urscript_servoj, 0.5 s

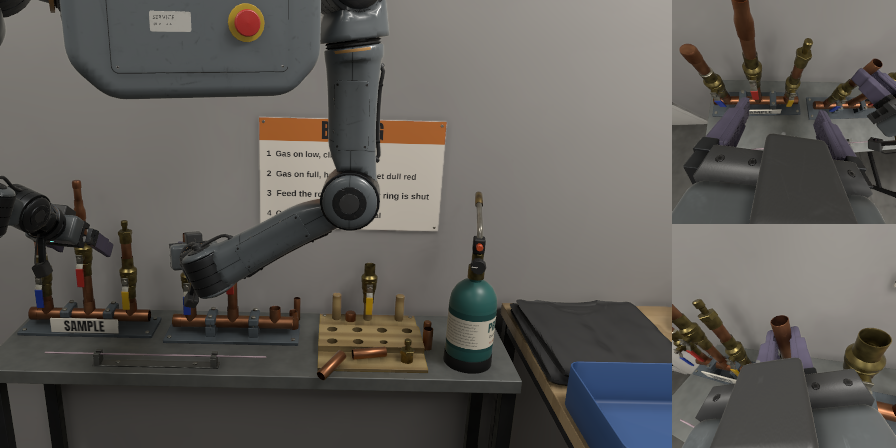R joints -6 7 -65 74 65 1 22, 398 -40 971, 98 -2 -20, -3 -100 -1, 21. L joints -29 29 -13 115 -17 -24 18, 375 172 1006, 67 -42 -62, -53 -85 0, 94. Torso joints 671. Base. Camera -934 153 1472, 88 -36 -32, -37 -93 3
servoj([-0.1009, 0.1141, -1.1262, 1.2912, 1.1277, 0.0194, 0.3827]) # right
rq_move(199) # right
servoj([-0.5016, 0.5007, -0.2221, 2.0127, -0.2960, -0.4193, 0.3087]) # left
rq_move(0) # left
set_torso([0.671])
set_base([0.000, 0.000, 0.0000])

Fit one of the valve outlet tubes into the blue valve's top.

servoj([-0.1020, 0.0878, -1.1055, 1.2040, 1.1069, 0.0435, 0.4276]) # right
rq_move(255) # right
servoj([-0.5038, 0.5011, -0.2218, 2.0140, -0.2955, -0.4192, 0.3086]) # left
set_base([0.000, 0.000, -0.0002])
